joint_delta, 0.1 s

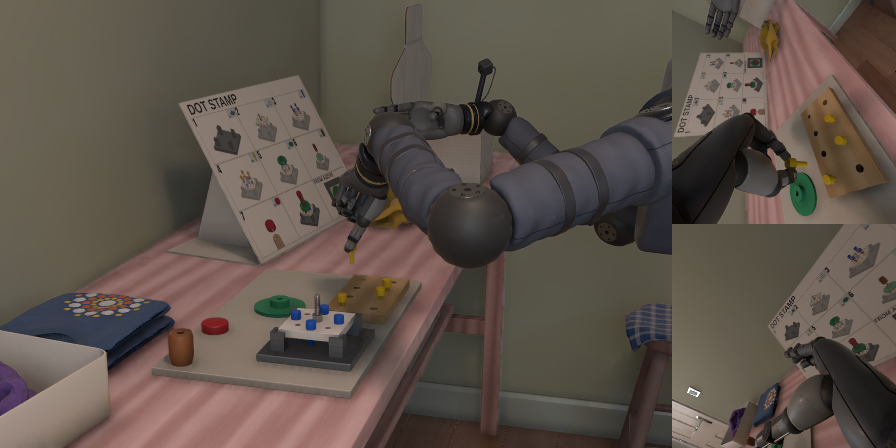R joints 25 25 10 100 -93 60 -132, 597 -226 260, 14 99 6, 99 -14 -3, 96, tips 15 -12 123, 21 106 124, 4 106 125, -13 107 122, -28 104 102. L joints 71 57 -69 115 73 -56 -22, 539 166 126, 38 11 -92, -30 95 -1, 2, tips 15 -35 125, 16 -59 126, 7 -44 65, -10 -41 58, -22 -41 53. Torso joints 681. Base. Camera -49 1543 562, 39 -88 -26, -91 -41 0

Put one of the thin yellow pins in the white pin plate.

R500500500501499500501500 L486586522530518508507498t501492498i501508498m500500498r500499499l500500500 B500500500
